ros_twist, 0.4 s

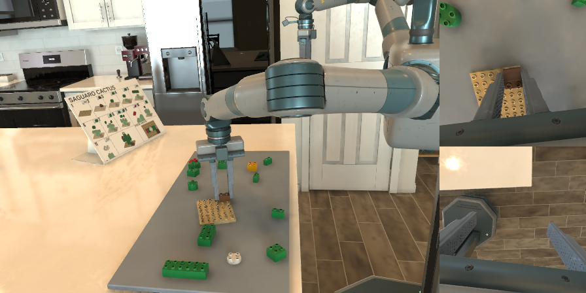R 447 -403 277, 0 0 -100, 0 -100 0, 128. L 561 369 40, 0 0 -100, -88 -48 0, 30. Base. Camera 199 1246 537, 36 -87 -35, -93 -36 -7

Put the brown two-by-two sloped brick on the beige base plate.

right_twist: {linear: {x: -0.001, y: 0.000, z: 0.000}, angular: {x: 0.00, y: 0.00, z: 0.00}}
right_gripper: {position: 0.128}
left_twist: {linear: {x: 0.000, y: -0.001, z: -0.019}, angular: {x: 0.00, y: 0.00, z: 0.00}}
left_gripper: {position: 0.000}
cmd_vel: {linear: {x: 0.000, y: 0.000}, angular: {z: 0.000}}
